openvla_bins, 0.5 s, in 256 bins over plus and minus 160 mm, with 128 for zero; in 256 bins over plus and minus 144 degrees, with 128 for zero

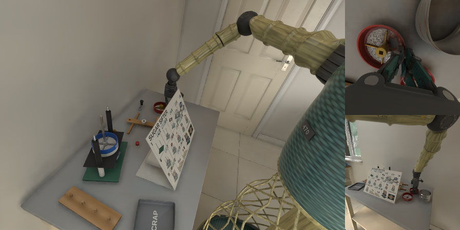R -28 -65 1188, -14 78 61, 99 10 10, 7. Base. Camera 720, 14 -78 -61

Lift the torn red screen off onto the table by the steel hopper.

128 128 128 128 128 128 49 128 128 128
